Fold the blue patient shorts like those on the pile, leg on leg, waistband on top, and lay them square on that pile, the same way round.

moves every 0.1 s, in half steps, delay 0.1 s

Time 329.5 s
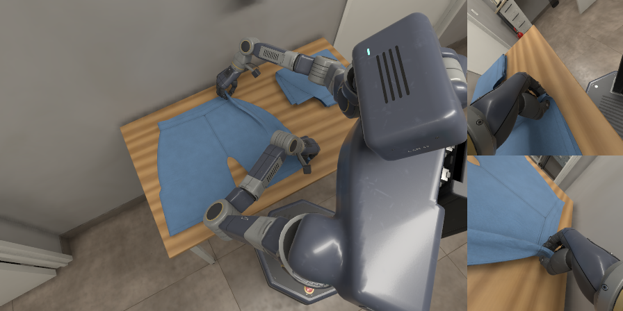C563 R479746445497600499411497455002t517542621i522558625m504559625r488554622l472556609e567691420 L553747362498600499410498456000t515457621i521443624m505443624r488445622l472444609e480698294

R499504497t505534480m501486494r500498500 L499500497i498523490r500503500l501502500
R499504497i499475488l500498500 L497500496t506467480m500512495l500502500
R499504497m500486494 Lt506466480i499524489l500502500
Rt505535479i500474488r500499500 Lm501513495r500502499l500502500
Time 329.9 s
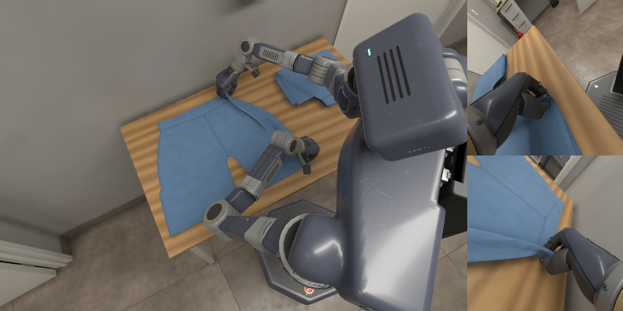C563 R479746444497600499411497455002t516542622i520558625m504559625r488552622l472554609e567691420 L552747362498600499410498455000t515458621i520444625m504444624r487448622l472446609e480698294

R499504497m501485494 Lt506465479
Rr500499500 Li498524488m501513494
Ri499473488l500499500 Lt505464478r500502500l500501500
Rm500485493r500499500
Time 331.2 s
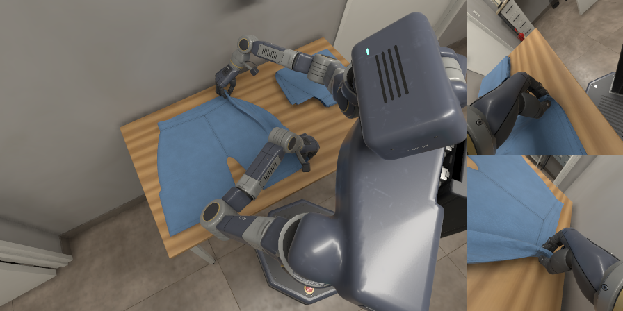C563 R477742444498600498411497455002t517541622i522558626m504558626r488549622l473551609e567690421 L551739361498600499410498455000t515458622i520444626m504445626r487451622l472449609e478696294

R494476495t505538477i497472486r500499500 L488460492e483482498
R494474495 L487458491
R492474494 L485456490
R492474494503500499500e494482511 L483454489501500498500
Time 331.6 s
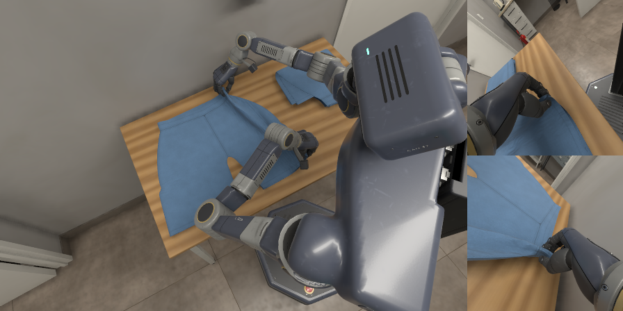C563 R476737443498600498411497455001t517542623i522558626m503558626r488548622l473550609e566688422 L547730359499600500410499455000t517458623i521444626m508444626r487451621l472450609e474692293

R488474492 L481454485
R488472492501500498500 L477452484501500498500
R485474490 L474450484502500496500
R483474489 L471450483
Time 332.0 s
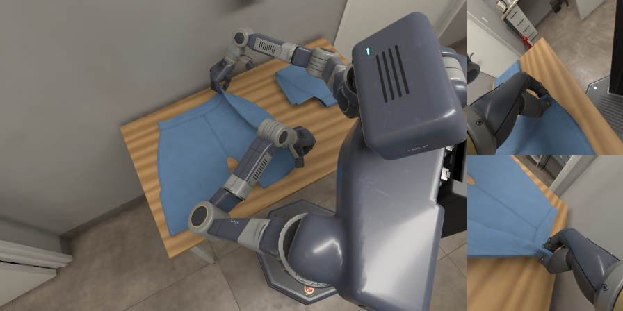C563 R473732442499600499411499455001t517542623i522558626m503558626r488548622l473550609e565684424 L542719357501600501411501455000t517458623i521444626m508444626r487451621l472450609e470690290

R483474489501500498500 L467452481501500498500
R483476489 L467454481501500498500e478482477
R481476488501500498500 L465456480502500496500e479482476
R480478487501500498500 L464460479502500496500
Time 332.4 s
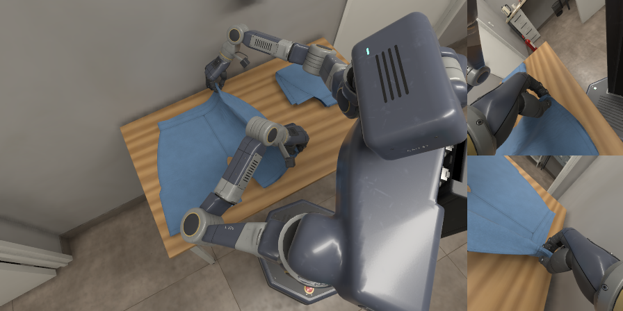C563 R469727440500600500411500455001t517542623i522558626m503558626r488548622l473550609e561682425 L535709353503600502411504455000t517458623i521444626m508444626r487451621l472450609e466686285

R480478487502500496500 L462460478502500496500
R480478487 L460462477502500496500
R480480487503500499500 L461466475502500496500
R480482487503500499500 L460470477
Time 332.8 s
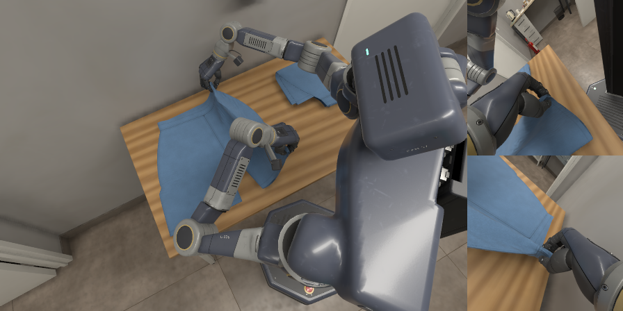C563 R464723437502600501411502455001t517542623i522558626m503558626r488548622l473550609e557679426 L526701348506600504411507455000t517458623i521444626m508444626r487451621l472450609e463685278

R481484485502500496500 L462474478499500497500
R481488485 L462478478500500496500
R480488487502500496500 L462480478502500496500
R481488488 L464482479502500496500e494494468
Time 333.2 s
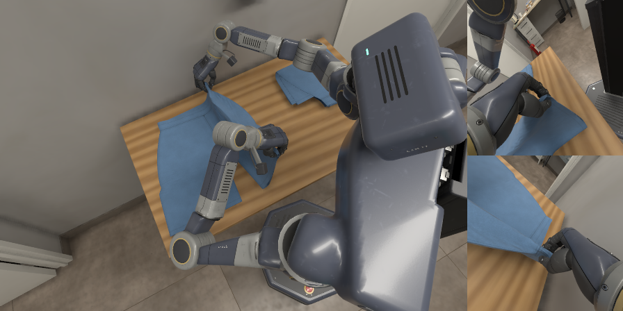C563 R460720435505600502411505455001t517542623i522558626m503558626r488548622l473550609e552676425 L518696344509600505411510455000t517458623i521444626m508444626r487451621l472450609e462684271

R481490488504500497500 L465484480
R483492489 L467486481501500498500
R483492489501500498500 L471488483
R485492490501500498500 L473488483501500498500
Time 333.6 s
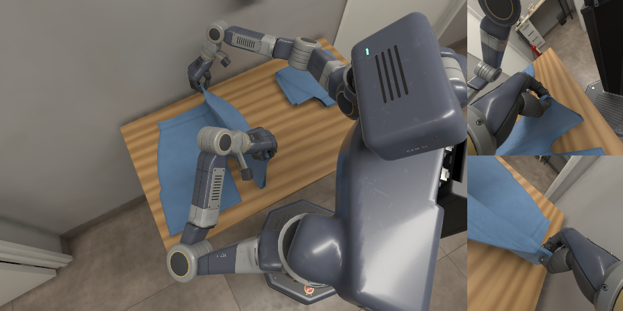C563 R456718433506600503411507455001t517541623i522558626m503558626r488548622l473550609e548674425 L510693340511599506411512455000t517458623i521444626m508444626r487451621l472450609e461684266

R487492491 L474490484501500498500
R490494493501500498500 L481492485501500498500
R494496495 L489496490
hold
